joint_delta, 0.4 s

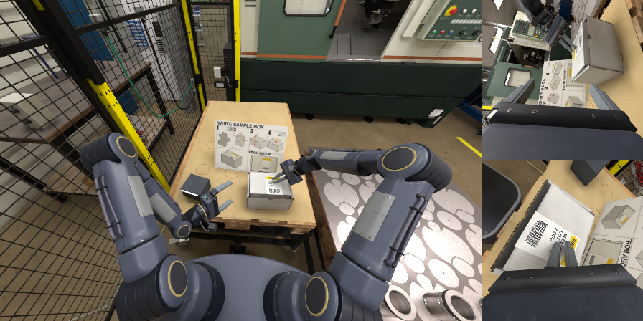R joints 17 49 13 90 13 44 35, 526 -125 290, 4 62 -78, 79 46 40, 9. L joints 21 52 -1 142 -58 -77 69, 397 87 350, 72 -68 -13, -17 0 -98, 110. Torso joints 349. Base. Head 5 48. Camera 49 6 952, 67 6 -74, 9 -100 0

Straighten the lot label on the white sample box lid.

R505510508506506473490491 L500499500500500501502500
